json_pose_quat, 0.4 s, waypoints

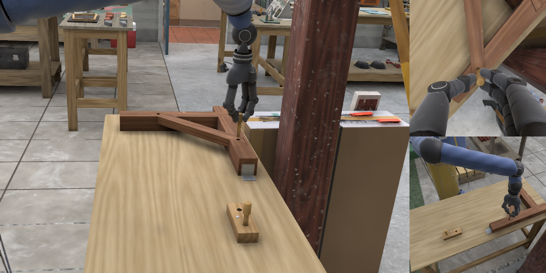R 919 -43 143, 4 2 -100, 95 30 4, 5, tips 0 -14 176, 15 13 177, -15 15 178. Base. Camera 134 -1279 644, 44 82 -37, 89 -45 6
{"arm": {"position": [0.919, -0.043, 0.143], "rotation": [0.009, 0.590, 0.807, 0.018], "gripper": 0.005, "thumb": [0.000, -0.014, 0.176], "index": [0.015, 0.013, 0.177], "middle": [-0.015, 0.015, 0.178]}, "base": [0.000, 0.000, 0.000]}

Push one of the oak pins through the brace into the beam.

{"arm": {"position": [0.919, -0.043, 0.137], "rotation": [0.009, 0.590, 0.807, 0.009], "gripper": 0.000, "thumb": [0.000, -0.004, 0.172], "index": [0.015, 0.006, 0.175], "middle": [-0.015, 0.004, 0.174]}}
